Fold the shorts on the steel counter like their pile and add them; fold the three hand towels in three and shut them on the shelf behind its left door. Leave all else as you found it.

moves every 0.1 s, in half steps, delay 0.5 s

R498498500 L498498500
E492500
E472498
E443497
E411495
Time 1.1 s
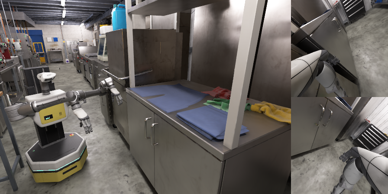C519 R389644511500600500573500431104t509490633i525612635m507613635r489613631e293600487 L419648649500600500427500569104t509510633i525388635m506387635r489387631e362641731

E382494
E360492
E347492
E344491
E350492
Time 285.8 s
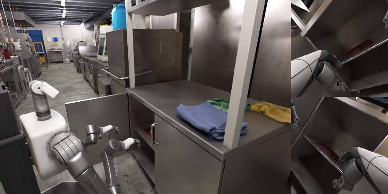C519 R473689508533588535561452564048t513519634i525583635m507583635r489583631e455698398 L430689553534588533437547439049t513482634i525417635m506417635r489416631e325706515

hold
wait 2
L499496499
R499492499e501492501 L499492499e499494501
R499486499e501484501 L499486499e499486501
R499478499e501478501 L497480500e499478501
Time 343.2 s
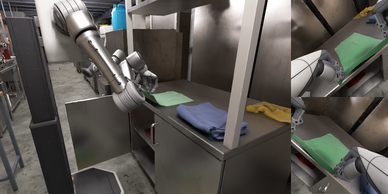C519 R505574501499600499584501555000t517542635i526554636m506556636r489551632e481550403 L478574551500600500407500463000t517456635i525449635m509446636r489449632e383552585

R468494479t505537481 L463494479t505464481
R467494481t505537481 L465496480t505464481
R479498487t505537481 L477496488t505464481
R492498494t505537481 L491498496t505464481
Rt505537481 Lt505464481
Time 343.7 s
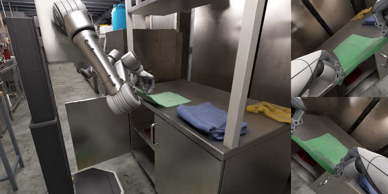C519 R498573493500600500584500554000t517542635i526554636m506556636r489551632e476551396 L472573543500600500406500465000t517456635i525449635m509446636r489449632e381554582

Rt505537481 Lt505464481
Rt505537481 Lt505464481
Rt505537481 Lt505464481
Rt505537481 Lt505464481
Rt505537481 Lt505464481
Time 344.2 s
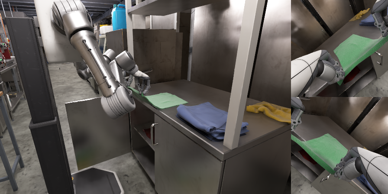C519 R492572489500600500584500554000t517542635i526554636m506556636r489551632e472552393 L466572539500600500406500465000t517456635i525449635m509446636r489449632e377556580

Rt505537481 Lt505464481
Rt505537481 Lt505464481
Rt505537481 Lt505464481
Rt505537481 Lt505464481
R506498501499500502500t505537481 L507498504500500504500t505464481
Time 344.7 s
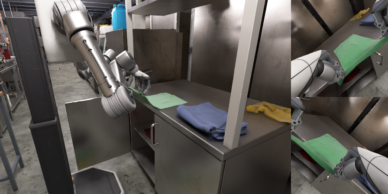C519 R493572489500600500584500554000t517542635i526554636m506556636r489551632e472552393 L466572539500600500406500465000t517456635i525449635m509446636r489449632e377556580

R523498507495500506500t505537481 L525496508497500510500t505464481e539492511
R537498512492500512500t505537481 L540496513496500512500t505464481
R540496513492500512500t505537481e541482525 L546498516496500513500t505464481
R538498512492500512500t505537481e540482522 L544498515496500513500t505464481
R537500512492500512500t505537481 L540498513496500513500t505464481
R537502512494500513500t505537481 L540502513496500513500t505464481
R538508512495500511500t505537481 L539510515496500512500t505464481
